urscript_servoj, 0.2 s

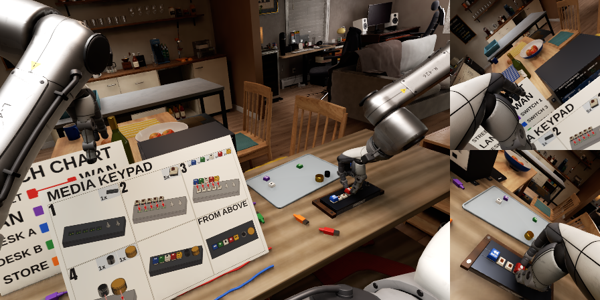R joints 118 65 -108 133 -113 61 -82, 482 -144 49, 0 0 -100, 100 4 0, 2, tips 16 37 135, 17 64 135, 7 48 68, -11 47 60. L joints 62 91 -13 111 92 -100 38, 534 453 333, 0 0 -100, -100 0 0, 104, tips 9 10 133, 25 -112 135, 7 -113 135, -11 -113 131. Torso joints 540. Base. Camera -8 359 516, 86 -26 -43, -34 -93 -13
servoj([2.0623, 1.1265, -1.8889, 2.3174, -1.9722, 1.0732, -1.4268]) # right
rq_move(249) # right
set_thumb([0.016, 0.037, 0.135]) # right
set_index([0.017, 0.064, 0.135]) # right
set_middle([0.007, 0.048, 0.068]) # right
set_ring([-0.011, 0.047, 0.060]) # right
servoj([1.0838, 1.5816, -0.2227, 1.9345, 1.6097, -1.7482, 0.6650]) # left
rq_move(0) # left
set_thumb([0.009, 0.010, 0.133]) # left
set_index([0.025, -0.112, 0.135]) # left
set_middle([0.007, -0.113, 0.135]) # left
set_ring([-0.011, -0.113, 0.131]) # left
set_torso([0.540])
set_base([0.000, 0.000, 0.0000])

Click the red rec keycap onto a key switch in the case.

servoj([2.0509, 1.1213, -1.8905, 2.3189, -1.9887, 1.0741, -1.4153]) # right
rq_move(255) # right
set_thumb([0.015, 0.049, 0.131]) # right
set_index([0.019, 0.054, 0.131]) # right
